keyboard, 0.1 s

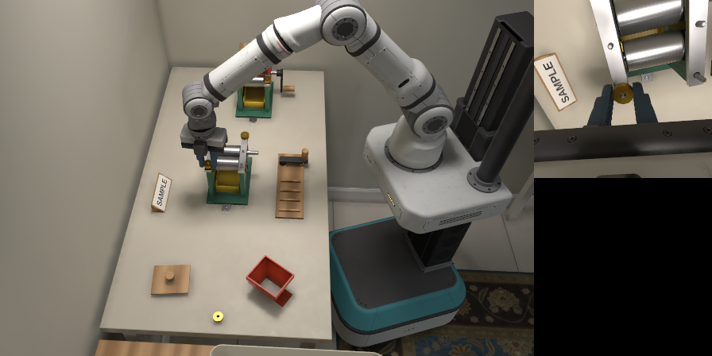R -164 1000 872, 1 100 0, 98 -1 -19, 23. Base. Camera 1142, 0 77 63, 100 1 0

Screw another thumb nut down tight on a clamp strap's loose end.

> s1 e5 x23
